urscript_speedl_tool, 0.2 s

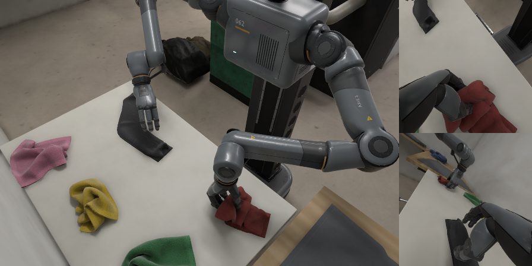R -170 751 736, 6 97 -24, 21 -25 -95, 57, tips 17 10 124, 27 83 125, 6 84 125, -16 84 121. L 102 804 430, 45 82 -35, 66 -57 -49, 14, tips 17 -32 123, 25 -62 124, 6 -63 124, -14 -59 121. Base. Camera 953, 0 74 67, 100 0 0

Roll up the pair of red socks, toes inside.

speedl(in_tool([0.000, 0.000, 0.000, 0.00, 0.00, 0.00]), a=5) # right
rq_move(103) # right
set_thumb([0.000, 0.000, 0.000]) # right
set_index([0.000, 0.000, 0.000]) # right
set_middle([0.000, 0.000, 0.000]) # right
set_ring([0.000, 0.000, 0.000]) # right
speedl(in_tool([-0.004, 0.000, -0.030, 0.23, 0.01, -0.02]), a=5) # left
rq_move(254) # left
set_thumb([0.000, 0.000, 0.000]) # left
set_index([0.000, 0.000, 0.000]) # left
set_middle([0.000, 0.005, -0.001]) # left
set_ring([0.000, 0.000, 0.000]) # left
set_base([0.000, 0.000, 0.00])
